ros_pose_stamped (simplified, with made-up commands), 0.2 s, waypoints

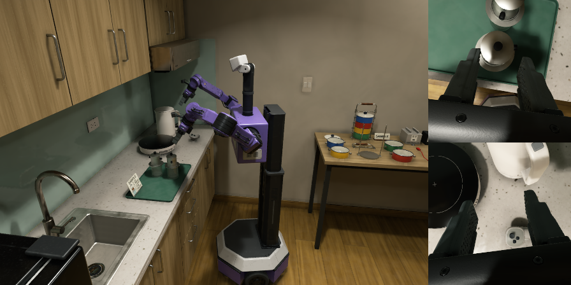R 461 -495 1133, 53 -22 -82, -38 -92 0, 55. L 473 96 1073, 53 -12 -84, -22 -98 0, 45. Base. Camera 325 1631 1705, -4 -92 -39, -100 5 -2
right_pose: {position: {x: 0.4611, y: -0.4952, z: 1.1327}, orientation: {x: 0.935, y: -0.186, z: 0.297, w: 0.060}}
right_gripper: {position: 0.0555}
left_pose: {position: {x: 0.4734, y: 0.0955, z: 1.0734}, orientation: {x: 0.954, y: -0.104, z: 0.280, w: 0.030}}
left_gripper: {position: 0.0446}
base: {forward: 0.0000, left: 0.0000, turn_left: 0.000}

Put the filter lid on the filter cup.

right_pose: {position: {x: 0.4611, y: -0.4953, z: 1.1326}, orientation: {x: 0.935, y: -0.186, z: 0.296, w: 0.059}}
left_pose: {position: {x: 0.4545, y: 0.0996, z: 1.1140}, orientation: {x: 0.955, y: -0.104, z: 0.278, w: 0.029}}
